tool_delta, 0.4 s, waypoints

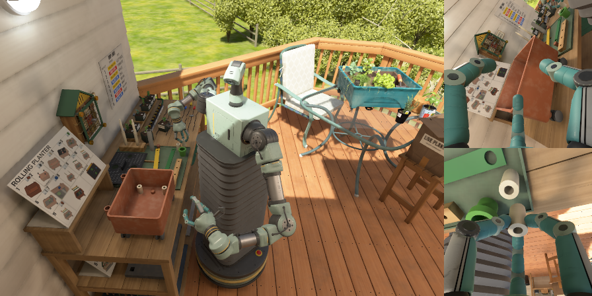R -264 1103 1515, 20 98 -7, 74 -10 66, 22, tips 0 -19 146, 16 9 147, -17 10 146. L -120 922 773, -53 0 85, 73 50 46, 67, tips 0 42 146, 36 -21 147, -36 -21 146. Base. Camera 1999, 0 61 79, 100 -1 0

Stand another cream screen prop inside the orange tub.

R476461386502499508485t500508497i490494495m510495495 L500500500500500500501i500500500m500500500 B500500500
